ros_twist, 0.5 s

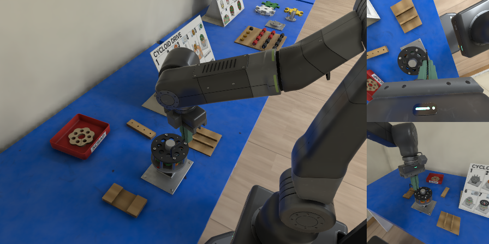R 389 -23 205, -13 -11 -99, -93 36 8, 3. Base. Camera 220 444 736, 27 -67 -69, -89 -45 9

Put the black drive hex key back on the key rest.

twist: {linear: {x: 0.064, y: 0.097, z: -0.001}, angular: {x: 0.04, y: 0.39, z: 1.11}}
gripper: {position: 0.000}
cmd_vel: {linear: {x: 0.000, y: 0.000}, angular: {z: 0.000}}
